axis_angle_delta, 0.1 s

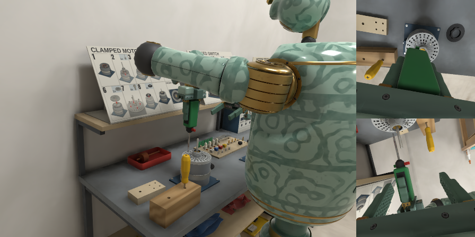R 362 -95 291, 12 93 -36, -99 13 1, 85. L 428 27 287, 0 1 -100, -12 -99 -1, 42. Base. Camera -194 779 548, 65 -71 -27, -73 -68 5

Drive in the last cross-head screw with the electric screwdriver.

right position: 0.0 0.0 0.0
left position: 0.0 0.0 -0.6; rotation: 0.76 0.36 0.54 0.1; gripper: 3.2
base: 0.0 0.0 0.0
